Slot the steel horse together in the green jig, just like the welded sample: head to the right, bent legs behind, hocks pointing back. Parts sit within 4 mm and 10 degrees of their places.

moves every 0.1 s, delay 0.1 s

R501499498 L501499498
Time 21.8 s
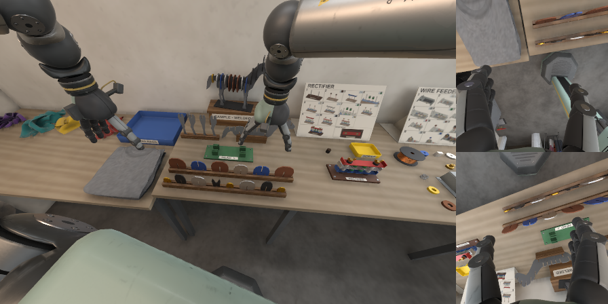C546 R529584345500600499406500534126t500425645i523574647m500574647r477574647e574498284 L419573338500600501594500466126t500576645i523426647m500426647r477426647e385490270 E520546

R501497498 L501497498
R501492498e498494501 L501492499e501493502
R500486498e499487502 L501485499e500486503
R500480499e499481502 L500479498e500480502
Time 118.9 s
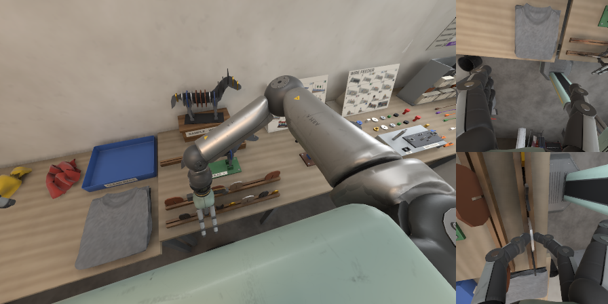C553 R476665302497599486527487405002t500490645i523603629m500509647r477602629e536557340 L373572273500600500596500527126t500576645i523426647m500426647r477426647e385488198 E484553

Rt500507497i500497502m500488494r500497503
Rt500512494i500494505m500480489r500494505
Rt500514493i500494505m500479488r500494505
Rt500514493i500494505m500478489r500494505
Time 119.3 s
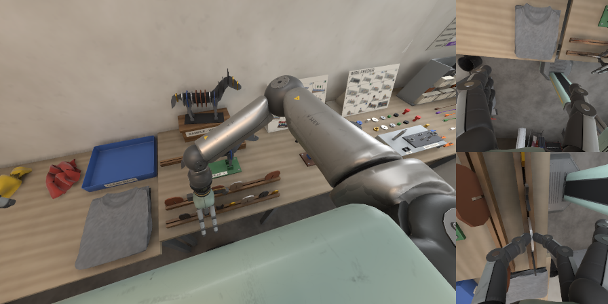C553 R476665302497599486527487405000t500491645i523598633m500507646r477598633e536557340 L373572274500600500596500527126t500576645i523426647m500426647r477426647e385488198 E484553

Ri500494505m500479489r500494505
Ri500493505r500493505
Ri500493505
hold
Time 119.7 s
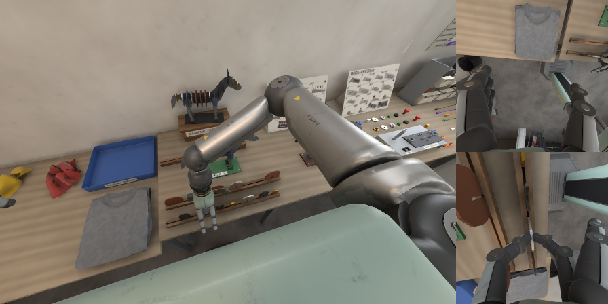C553 R476665302497599486527487405000t500491644i523591638m500507646r477591639e536557340 L373572273500600500596500527126t500576645i523426647m500426647r477426647e385488198 E484553

R501497499i500496502r500496502
R501494499i500499501r500496503
R501489500i500499501r500495503
R501484500500498500500i500497501
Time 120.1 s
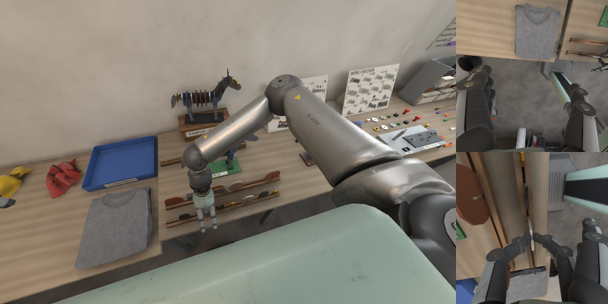C553 R476663302497599486527487405000t500491644i523588641m500507646r477586642e536555340 L373572273500600500596500527126t500576645i523426647m500426647r477426647e385488198 E484553

R500473501500491500500i500500499r500500499
R500462504500483500500i500502499r500499500e498467500
R497455511500476501500r500498501e498460498
R496456518499472501500r500495502e497461495
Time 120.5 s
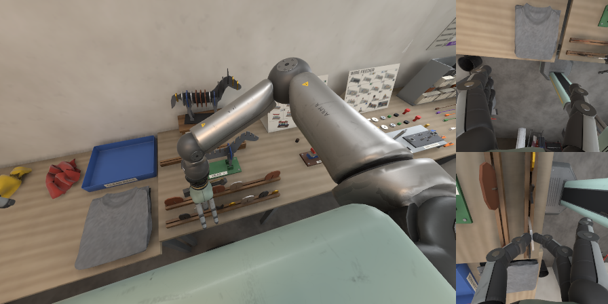C553 R475651303499599485544487411000t500491644i523584643m500507646r477584642e536547340 L373572273500600500596500527126t500576645i523426647m500426647r477426647e385488198 E484553

R494459526499470500500
R492464532499470500500
R490469538499469500500r500498501
R490474541499469500500
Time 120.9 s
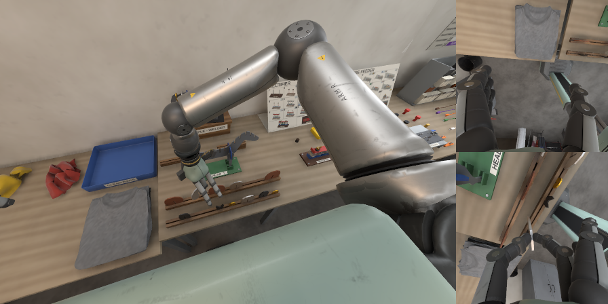C553 R472634316505599485578487439000t500491644i523587641m500507646r477579644e535531338 L373571274500600500596500527126t500576645i523426647m500426647r477426647e385488198 E484553

R490478543499470501500
R489480545499470501500
R489482545500469500500
R490484545500469500500
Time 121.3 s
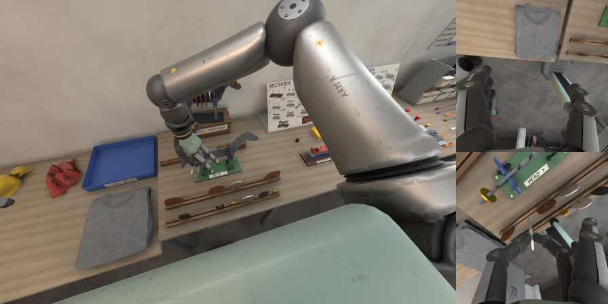C553 R467625335511598486597487480000t500491644i523587641m500507646r477578645e528521333 L373571273500600500596500527126t500576645i523426647m500426647r477426647e385488198 E484553

R490486544500470500500
R490489543500472500500
R493497532500480500500e473510489
R496503519500489500500e484517497
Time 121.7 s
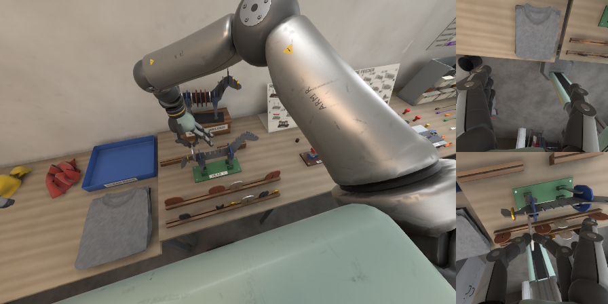C553 R462620356516598491596487524000t500491644i523587641m500507646r477578645e512519325 L373572273500600500596500527126t500576645i523426647m500426647r477426647e386488198 E484553

R500505508e492513500
hold
R502499499501500500500
hold
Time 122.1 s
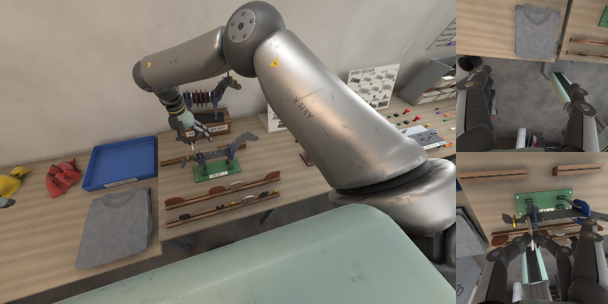C553 R461622358516598492595487528000t500491644i523587641m500507646r477578645e511522325 L373572273500600500596500527126t500576645i523426647m500426647r477426647e385488198 E484553

hold
R501501499
R500502500499500501500
R500502500
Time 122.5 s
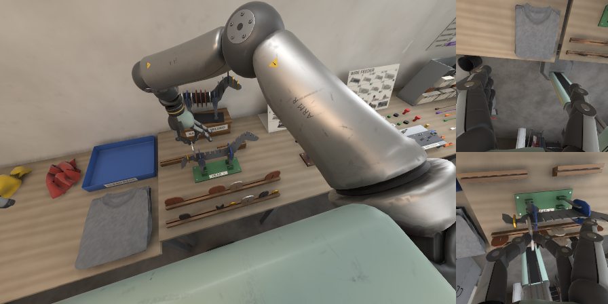C553 R461623358516598492595487528000t500491644i523587641m500507646r477578645e510523325 L373572273500600500596500527126t500576645i523426647m500426647r477426647e385488198 E484553

R500501500500500501500
R500503499
R501504498
R502504498
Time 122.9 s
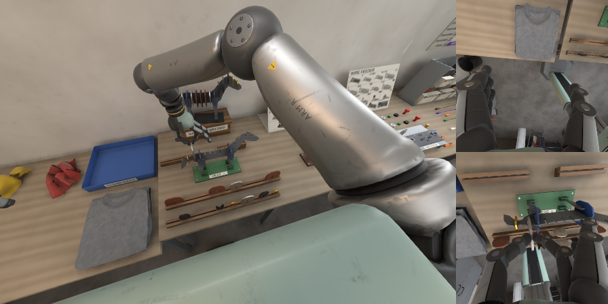C553 R460624358515599492595488528000t500491644i523587641m500507646r477578645e510524325 L373572273500600500596500527126t500576645i523426647m500426647r477426647e385488198 E484553

R502504499
R502505499
R502505499
R502505499
